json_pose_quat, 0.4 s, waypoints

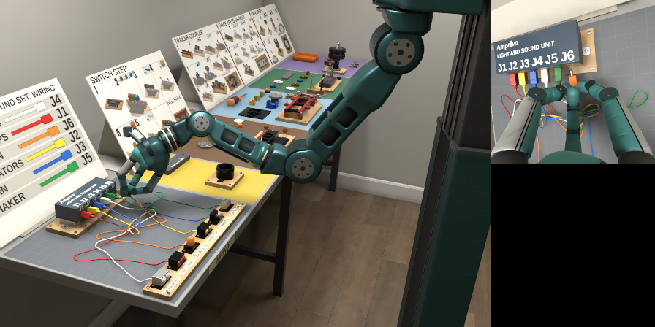R 674 94 50, 49 10 -87, -66 -60 -45, 6, tips 0 -10 152, 13 8 154, 7 -4 137. Base. Camera 260 1298 674, 10 -92 -39, -99 -13 6
{"arm": {"position": [0.674, 0.094, 0.050], "rotation": [0.157, -0.870, 0.419, -0.206], "gripper": 0.006, "thumb": [0.000, -0.010, 0.152], "index": [0.013, 0.008, 0.154], "middle": [0.007, -0.004, 0.137]}, "base": [0.000, 0.000, 0.000]}

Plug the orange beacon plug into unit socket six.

{"arm": {"position": [0.678, 0.096, 0.046], "rotation": [0.162, -0.824, 0.471, -0.270], "gripper": 0.000, "thumb": [0.000, 0.005, 0.143], "index": [-0.005, -0.003, 0.144]}}
